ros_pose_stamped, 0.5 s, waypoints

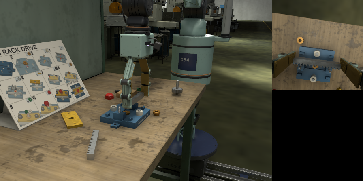R 1023 20 87, 2 1 -100, 100 1 2, 150. Base. Camera 1848 388 401, -87 -39 -30, -41 91 1
pose: {position: {x: 1.0225, y: 0.0201, z: 0.0867}, orientation: {x: 0.705, y: 0.709, z: 0.010, w: 0.004}}
gripper: {position: 0.1500}
base: {forward: 0.0000, left: 0.0000, turn_left: 0.000}

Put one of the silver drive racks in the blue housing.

pose: {position: {x: 1.0194, y: 0.0184, z: 0.0675}, orientation: {x: 0.704, y: 0.710, z: -0.001, w: 0.000}}
gripper: {position: 0.1394}
base: {forward: -0.0001, left: -0.0002, turn_left: 0.000}
